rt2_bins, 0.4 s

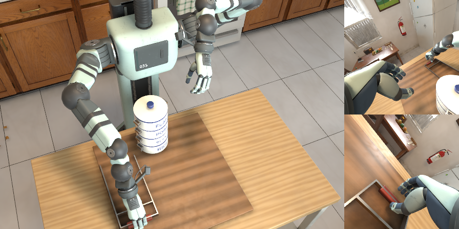R 680 -254 52, 0 1 -100, 100 1 0, 34, tips 12 16 104, 18 62 105, 3 62 105, -10 63 102. L 433 33 351, 1 -44 -90, -100 0 -1, 34, tips 13 -16 104, 18 -62 106, 4 -63 106, -10 -63 102. Base. Camera 1158 -342 1239, -56 24 -79, 38 92 1

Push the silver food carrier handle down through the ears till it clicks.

0 128 127 108 128 128 127 147 128 128 128 128 128 128 128 128 128 128 128 128 128 128 128 128 128 128 147 128 128 128 128 128 128 128 128 128 128 128 128 128 128 128
